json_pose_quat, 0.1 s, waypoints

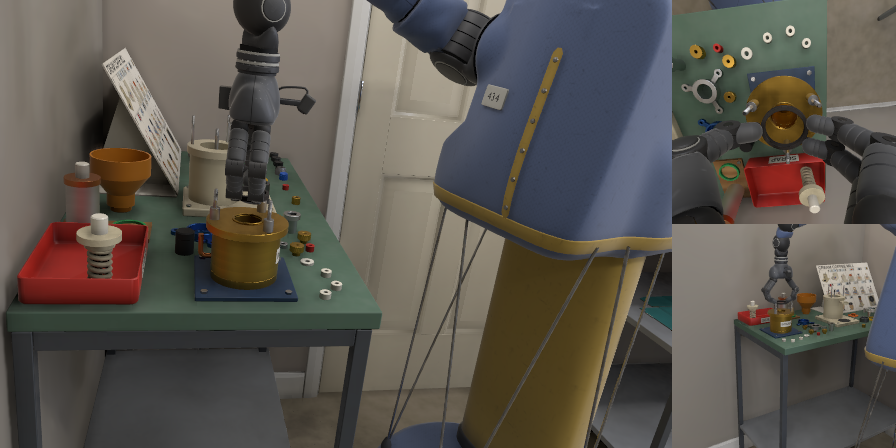R 669 -18 142, 0 0 -100, 47 88 0, 49, tips 0 -37 161, 15 35 161, -15 34 160. Camera 1015 742 400, -53 -78 -33, -85 52 13
{"arm": {"position": [0.669, -0.018, 0.142], "rotation": [0.001, -0.241, -0.971, 0.000], "gripper": 0.049, "thumb": [0.000, -0.037, 0.161], "index": [0.015, 0.035, 0.161], "middle": [-0.015, 0.034, 0.160]}}

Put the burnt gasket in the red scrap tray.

{"arm": {"position": [0.673, -0.021, 0.166], "rotation": [0.000, -0.241, -0.971, 0.000], "gripper": 0.036, "thumb": [0.000, -0.034, 0.160], "index": [0.015, 0.033, 0.161], "middle": [-0.015, 0.033, 0.160]}}
